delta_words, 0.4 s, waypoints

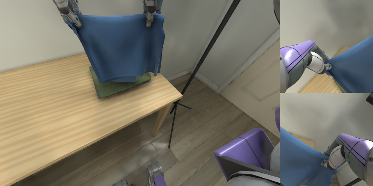R 25 81 343, -3 94 33, -8 -34 94, 3, tips 15 30 124, 22 48 125, 7 48 126, -12 47 122. L -180 81 325, -3 94 34, 8 34 -94, 0, tips 20 -40 123, 22 -56 126, 4 -53 125, -13 -49 122. Base. Head -22 52. Camera 376, 0 79 62, 100 0 0

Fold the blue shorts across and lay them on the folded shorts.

R left 3 away 7 tipaway 1 close 3t504534485i496479489m498489494r500499500 L left 3 away 5 tipaway 0t500469484i498523489m501510495r500500500 B500500500
